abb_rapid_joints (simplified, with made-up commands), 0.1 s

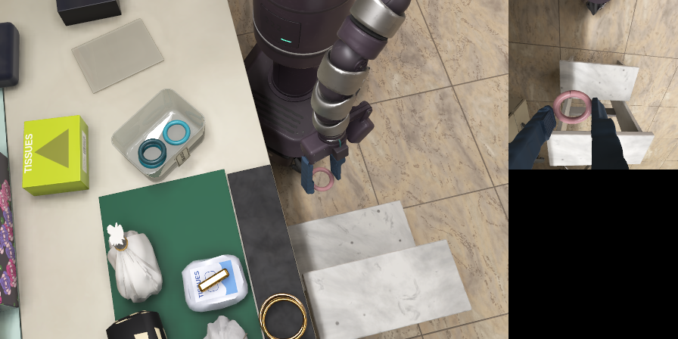R joints -19 14 -33 28 108 14 -87, 412 330 619, 9 22 -97, -87 49 3, 66. Torso joints 28. Camera 893 409 1876, -29 -19 -94, -53 85 -1
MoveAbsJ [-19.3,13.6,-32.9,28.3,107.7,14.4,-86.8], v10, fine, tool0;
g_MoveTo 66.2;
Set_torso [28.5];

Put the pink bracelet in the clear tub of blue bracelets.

MoveAbsJ [-17.6,10.8,-34.1,28.8,102.7,17.1,-85.4], v400, fine, tool0;
g_MoveTo 50.0;
